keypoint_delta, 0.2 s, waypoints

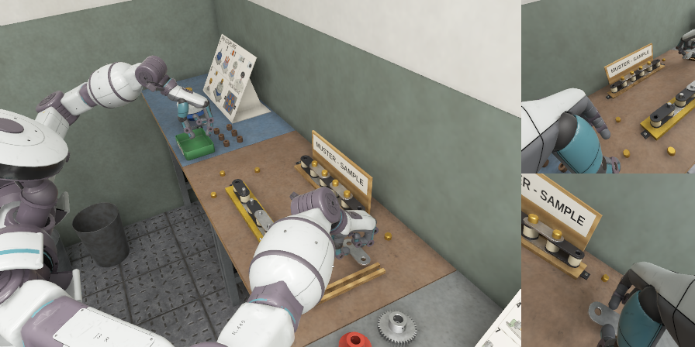R 166 797 736, 4 100 2, 91 -5 41, 15, tips 24 33 134, 26 82 135, 9 55 79. L -278 668 1209, 5 97 -25, -98 0 -17, 20, tips 21 -30 153, 22 -86 155, 8 -55 92. Base. Camera 1693, -6 58 81, 99 10 0

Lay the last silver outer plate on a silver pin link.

R461490541511499504485501492t500509496i501490496m500500501 L500500500504500500495500499t500500500i500501500m500500500 B500501500
